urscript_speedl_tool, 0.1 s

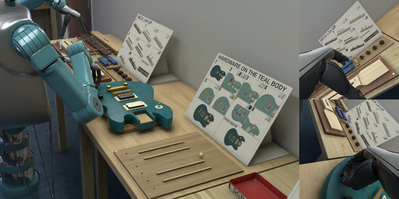R -242 677 1630, 1 100 1, 48 -2 88, 12, tips 15 33 124, 24 60 125, 5 61 124. L -365 514 1927, 0 100 0, -85 0 -53, 96, tips 15 12 123, 21 -106 124, 4 -106 125. Base. Camera 1612, 1 41 91, 100 -1 0

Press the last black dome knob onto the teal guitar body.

speedl(in_tool([0.001, 0.002, 0.032, 0.00, 0.00, 0.00]), a=5) # right
rq_move(255) # right
set_thumb([0.010, 0.030, -0.020]) # right
set_index([-0.009, -0.018, -0.010]) # right
set_middle([-0.002, -0.013, -0.004]) # right
speedl(in_tool([0.000, 0.000, 0.000, 0.00, 0.00, 0.00]), a=5) # left
rq_move(0) # left
set_thumb([0.000, 0.000, 0.000]) # left
set_index([0.000, 0.000, 0.000]) # left
set_middle([0.000, 0.000, 0.000]) # left
set_base([0.000, 0.000, 0.00])
